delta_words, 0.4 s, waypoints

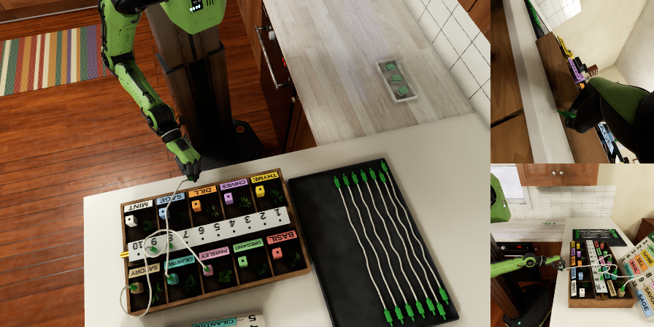R -199 972 414, 0 81 -59, 77 -38 -51, 1, tips 15 34 124, 16 56 125, 7 43 71, -10 40 63. Base. Camera 1934, -2 90 43, 100 2 0

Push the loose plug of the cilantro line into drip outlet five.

R right 28 up 79 away 36 tipnear 8 ccw 2 tipright 4 close 1t502518494i503483492m500500496r500500495 B500500500
